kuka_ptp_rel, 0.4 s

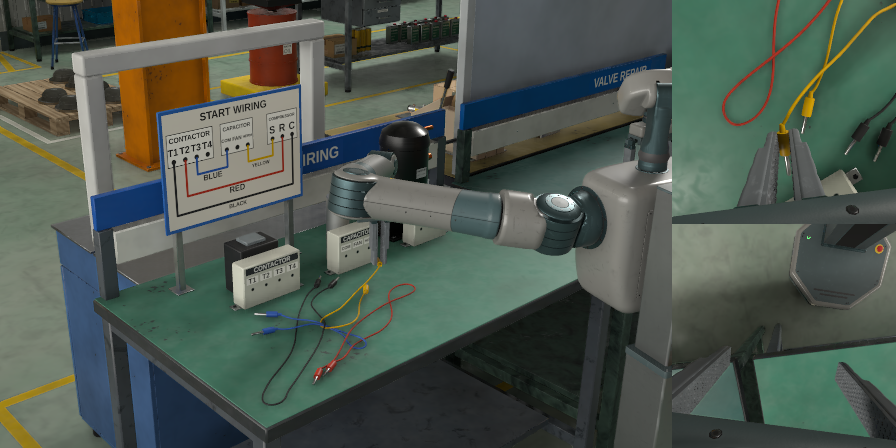R joints 98 58 -58 141 -55 110 -90, 343 -279 256, 0 0 -100, 0 100 0, 128. L joints 107 63 -112 108 95 -81 33, 556 401 80, 1 0 -100, 18 98 0, 14. Torso joints 677. Base. Camera -1347 1407 1066, 84 -39 -38, -42 -91 0

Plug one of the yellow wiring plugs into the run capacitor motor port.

R: PTP_REL {A1 -0.10, A2 0.03, A3 -0.05, A4 0.14, A5 -0.13, A6 -0.10, A7 0.04}
L: PTP_REL {A1 -2.69, A2 -8.69, A3 -0.09, A4 -7.69, A5 0.82, A6 2.83, A7 18.91}
L: GRIP(0.0)
SET_torso({t1 1.2})
